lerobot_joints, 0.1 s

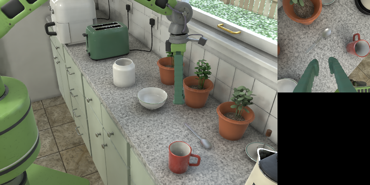R joints 61 51 68 -11 59 27, 372 -650 181, -13 -11 -99, -98 -13 14, 30. Torso joints 108. Camera -518 -779 768, 80 26 -54, 32 -95 1
{"j1.pos": 60.8, "j2.pos": 50.7, "j3.pos": 68.1, "j4.pos": -11.2, "j5.pos": 59.5, "j6.pos": 27.0, "grip.pos": 22, "t1.pos": 108.1}

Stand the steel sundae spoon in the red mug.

{"j1.pos": 60.6, "j2.pos": 54.8, "j3.pos": 62.5, "j4.pos": -10.4, "j5.pos": 60.8, "j6.pos": 45.8, "grip.pos": 22, "t1.pos": 108.0}
